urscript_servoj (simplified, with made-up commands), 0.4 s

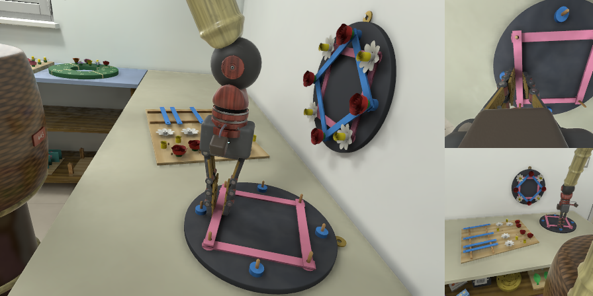R joints 19 41 32 78 -1 29 -91, 610 -206 819, -1 0 -100, 95 -31 0, 17. Torso joints 313. Base. Camera 513 -656 1161, 18 89 -42, 98 -15 10
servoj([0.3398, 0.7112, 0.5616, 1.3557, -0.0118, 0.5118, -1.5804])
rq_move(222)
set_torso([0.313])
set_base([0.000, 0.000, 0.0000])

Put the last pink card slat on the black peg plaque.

servoj([0.3399, 0.7179, 0.5644, 1.3533, -0.0118, 0.5036, -1.5802])
rq_move(193)
set_base([0.000, 0.000, -0.0001])
